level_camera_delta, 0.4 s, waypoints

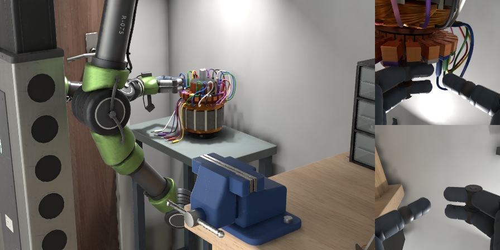R 192 673 1459, 77 0 64, -64 -1 77, 14, tips 0 -16 130, 12 15 131, -12 15 131. L -21 502 1941, 95 -3 32, -32 1 95, 10, tips 0 14 129, 12 -13 130, -12 -13 130. Base. Camera 672, 0 32 95, 100 1 0

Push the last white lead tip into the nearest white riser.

R500500500t500500500i500500500m500500500 L481496494500500500505t500503500i500497500m500498500 B500500500
